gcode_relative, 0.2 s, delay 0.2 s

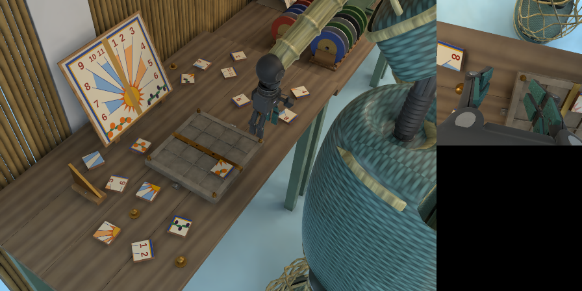R 501 -149 74, 0 0 -100, -10 100 0, 71. Base. Camera -109 682 1095, 47 -48 -74, -71 -71 0

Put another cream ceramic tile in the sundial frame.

G91 G1 X2.0 Y-45.3 Z-5.0 A0.0 B0.0 C-1.3 S71.1
